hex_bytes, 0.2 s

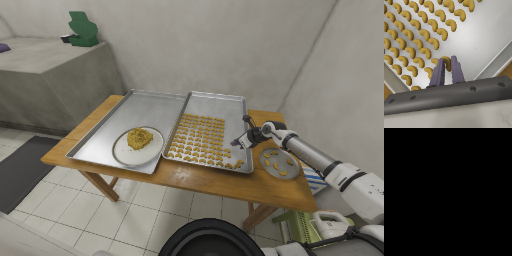R 217 562 472, -38 82 42, 74 0 67, 14. Base. Camera 617, 0 70 71, 100 0 0

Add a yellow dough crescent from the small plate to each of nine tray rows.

81F7D887482F7FB7BAE21800800800
